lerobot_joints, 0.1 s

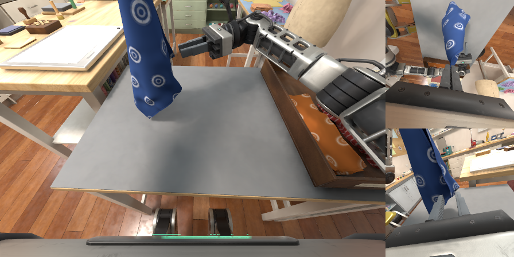R joints 76 20 -66 57 -34 75 -76, 528 25 175, -26 95 -17, 97 25 -5, 28. L joints 143 17 -120 47 -23 105 120, 460 105 419, -1 -42 -91, 100 -8 2, 2. Torso joints 287. Base. Head 0 53. Camera 114 0 352, 61 0 -80, 0 -100 0
{"right_j1.pos": 75.9, "right_j2.pos": 20.5, "right_j3.pos": -66.3, "right_j4.pos": 56.9, "right_j5.pos": -33.7, "right_j6.pos": 74.6, "right_j7.pos": -76.1, "right_grip.pos": 25, "left_j1.pos": 142.9, "left_j2.pos": 16.9, "left_j3.pos": -119.9, "left_j4.pos": 46.6, "left_j5.pos": -22.8, "left_j6.pos": 104.6, "left_j7.pos": 120.5, "left_grip.pos": 1, "t1.pos": 286.8, "forward.pos": 0.0, "left.pos": 0.0, "turn_left.pos": 0.0, "pan.pos": 0.0, "tilt.pos": 52.7}

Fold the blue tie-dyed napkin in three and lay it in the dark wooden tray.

{"right_j1.pos": 75.8, "right_j2.pos": 20.0, "right_j3.pos": -66.4, "right_j4.pos": 57.0, "right_j5.pos": -34.0, "right_j6.pos": 73.7, "right_j7.pos": -75.9, "right_grip.pos": 25, "left_j1.pos": 142.9, "left_j2.pos": 16.9, "left_j3.pos": -119.9, "left_j4.pos": 46.6, "left_j5.pos": -22.8, "left_j6.pos": 104.6, "left_j7.pos": 120.4, "left_grip.pos": 0, "t1.pos": 286.8, "forward.pos": 0.0, "left.pos": 0.0, "turn_left.pos": 0.0, "pan.pos": 0.0, "tilt.pos": 52.7}
